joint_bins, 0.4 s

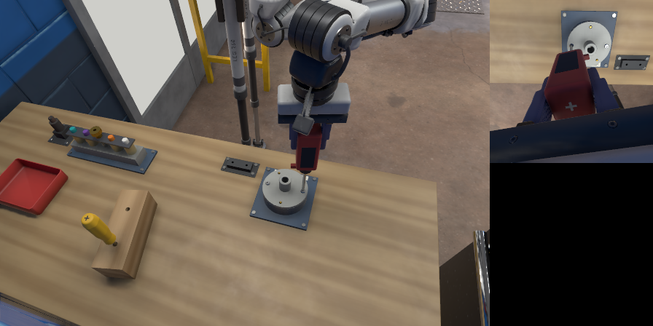R joints -66 109 69 99 68 106 -43, 693 102 230, 1 0 -100, 6 -100 0, 42. Torso joints 589. Base. Camera 1073 80 681, -57 -16 -80, -14 99 -10

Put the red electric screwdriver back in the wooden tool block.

149 144 124 108 116 136 119 67 128 128 128 128
